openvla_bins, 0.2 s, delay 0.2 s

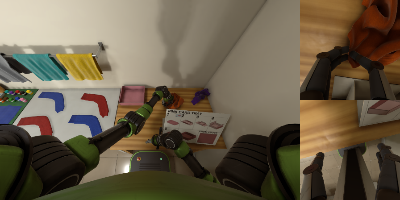R 51 310 704, 0 54 84, 99 14 -9, 126, tips 0 -75 146, 12 74 147, -12 74 147. L 161 45 962, 0 53 84, 100 -3 2, 0, tips 0 8 142, 12 -8 144, -12 -9 145. Base. Head 0 57. Camera 869, 0 -54 -84

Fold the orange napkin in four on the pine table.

128 128 128 128 128 128 255 128 128 128 128 128 128 128 128 128 108 129 122 128 125 123 0 128 128 128 128 128 128 128 128 128 128 128 128 128 128
